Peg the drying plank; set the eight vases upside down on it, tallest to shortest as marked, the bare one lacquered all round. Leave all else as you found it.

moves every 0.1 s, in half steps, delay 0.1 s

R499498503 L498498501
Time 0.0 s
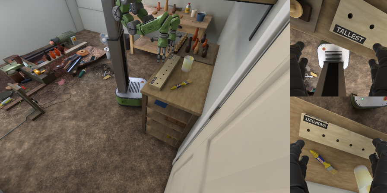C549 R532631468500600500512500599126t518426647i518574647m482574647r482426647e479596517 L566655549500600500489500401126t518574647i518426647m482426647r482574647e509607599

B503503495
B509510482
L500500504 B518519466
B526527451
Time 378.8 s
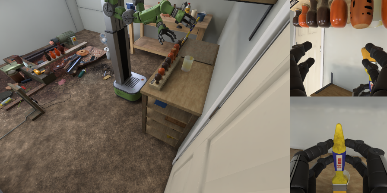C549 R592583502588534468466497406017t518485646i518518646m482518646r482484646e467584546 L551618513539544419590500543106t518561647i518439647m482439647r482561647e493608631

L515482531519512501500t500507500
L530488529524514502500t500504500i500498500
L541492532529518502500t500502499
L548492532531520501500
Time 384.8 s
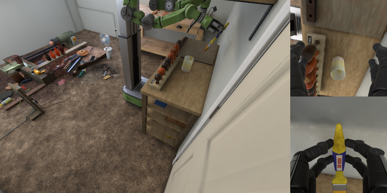C549 R631583474588534468467497406017t519485646i518518646m482518646r482484646e506585518 L618612544499600501594501466126t518574646i518426647m482426647r482574647e559571589

hold
hold
hold
hold
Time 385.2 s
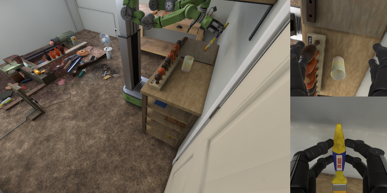C549 R632584473588534468467497406017t519485646i518518646m482518646r482484646e506585518 L619612544499600501594501466126t518574646i518426647m482426647r482574647e560571588

hold
R492500502495498503500
R492506498491496508500
R491514491486496512500
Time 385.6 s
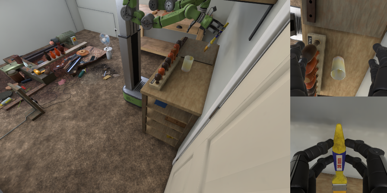C549 R631583474588535468467496406017t519485646i518518646m482518646r482484646e506585518 L618612544499600501594501466126t518574646i518426647m482426647r482574647e560571588

R487516489481494515500
R482520489476490518500
R478520489473490522500
R476522490472490523500 L497498502
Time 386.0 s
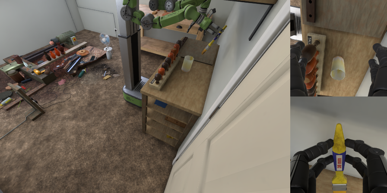C549 R629588471586540467474479406017t519485646i518518646m482518646r482484646e505585517 L619612544499600501594501466126t518574646i518426647m482426647r482574647e560571588

R478522489473488522500
R480522488474486524500
R480522488474486524500
R480524488476486523500
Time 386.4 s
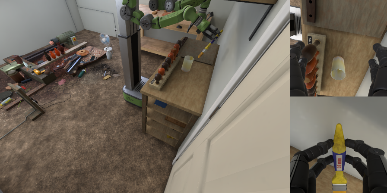C549 R624593469581548466488457411017t519485646i518518646m482518646r482484646e504585517 L618612544499600501594501466126t518574646i518426647m482426647r482574647e560571588

R480524488476486523500
R478522489476484523500
R478522489476484523500
R478522489476484523500
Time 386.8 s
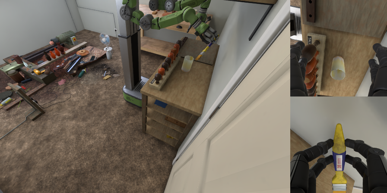C549 R620599466576555465507440420017t519485646i518518646m482518646r482484646e503585517 L619612544499600501594501466126t518574646i518426647m482426647r482574647e560571588

R478524489477482524500
R480524488479482523500
R480522488479482523500
R480524488479480523500
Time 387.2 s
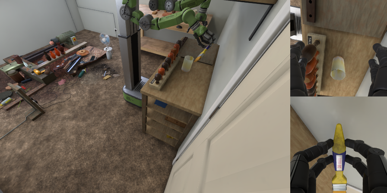C549 R616605463571561465528430434017t519485646i518518646m482518646r482484646e503586516 L618612544499600501594501466126t518574646i518426647m482426647r482574647e560571588

R479524487480480522500
R477524488480480522500
R478522489480478522500
R480522488480478522500
